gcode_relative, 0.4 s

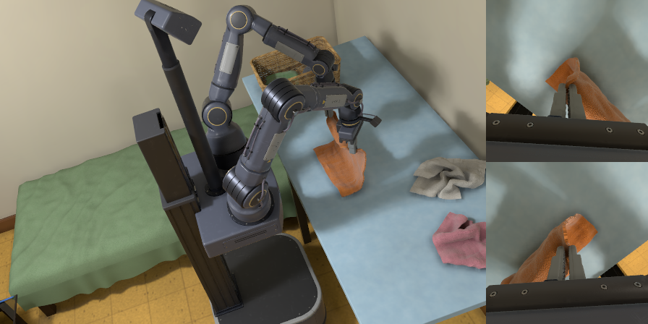R 450 -109 964, -1 0 -100, -66 -75 1, 6. L 449 104 964, 0 1 -100, 67 -75 -1, 3. Base. Camera 19 -1312 2201, 4 73 -68, 94 -25 -22

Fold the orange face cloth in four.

T1 G91 G1 X43.4 Y0.0 Z-39.9 A0.0 B0.0 C0.0 S4.7
T2 G91 G1 X43.2 Y-0.2 Z-41.0 A0.0 B0.0 C0.0 S3.5
